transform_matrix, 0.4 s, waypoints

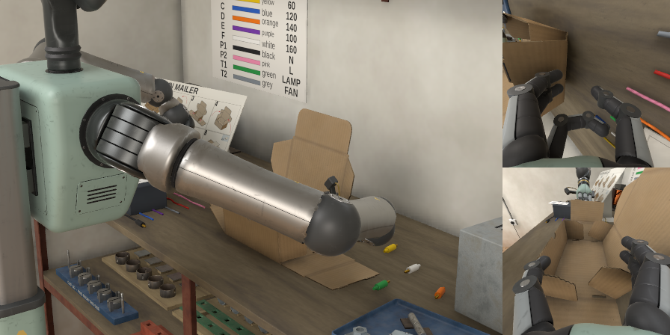R 553 -92 946, 1 98 -18, 99 2 15, 109, tips 0 -66 144, 23 60 147, 0 60 147, -23 78 145. L 546 253 910, 8 -68 -72, -9 72 -69, 43, tips 0 16 145, 23 -44 147, 0 -44 146, -23 22 97. Base. Camera -546 -1417 1591, 56 77 -30, 81 -59 -1
right matrix: -0.150 0.989 0.010 0.553 0.181 0.017 0.983 -0.092 0.972 0.149 -0.181 0.946; gripper: 0.109; thumb: 0.000 -0.066 0.144; index: 0.023 0.060 0.147; middle: 0.000 0.060 0.147; ring: -0.023 0.078 0.145
left matrix: -0.992 -0.094 0.082 0.546 -0.124 0.719 -0.684 0.253 0.005 -0.689 -0.725 0.910; gripper: 0.043; thumb: 0.000 0.016 0.145; index: 0.023 -0.044 0.147; middle: 0.000 -0.044 0.146; ring: -0.023 0.022 0.097
base: 0.000 0.000 0.000

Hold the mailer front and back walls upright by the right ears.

right matrix: -0.177 0.984 0.024 0.554 0.184 0.009 0.983 -0.092 0.967 0.179 -0.183 0.938; gripper: 0.059; thumb: 0.000 -0.030 0.148; index: 0.023 0.039 0.148; middle: 0.000 0.039 0.148; ring: -0.023 0.052 0.152
left matrix: -0.992 -0.093 0.081 0.546 -0.124 0.719 -0.684 0.253 0.005 -0.689 -0.725 0.910; index: 0.023 -0.044 0.146; ring: -0.023 0.021 0.097
